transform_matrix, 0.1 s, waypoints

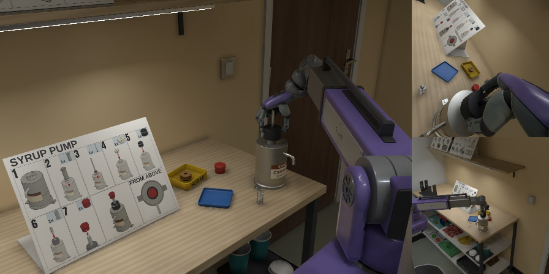R 597 -361 197, 0 0 -100, 85 53 0, 51, tips 15 13 122, 24 79 123, 7 79 123, -8 28 65, -17 31 56. Base. Camera -157 642 697, 67 -63 -39, -69 -73 -1
matrix: -0.531 0.847 0.001 0.597 0.847 0.531 -0.003 -0.361 -0.003 0.000 -1.000 0.197; gripper: 0.051; thumb: 0.015 0.013 0.122; index: 0.024 0.079 0.123; middle: 0.007 0.079 0.123; ring: -0.008 0.028 0.065; little: -0.017 0.031 0.056
base: 0.000 0.000 0.000

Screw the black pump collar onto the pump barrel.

matrix: -0.439 0.898 0.000 0.595 0.898 0.439 -0.003 -0.361 -0.003 -0.001 -1.000 0.195; gripper: 0.035; thumb: 0.018 0.051 0.110; index: 0.022 0.059 0.121; middle: 0.006 0.060 0.118; ring: -0.008 0.029 0.063; little: -0.016 0.031 0.057
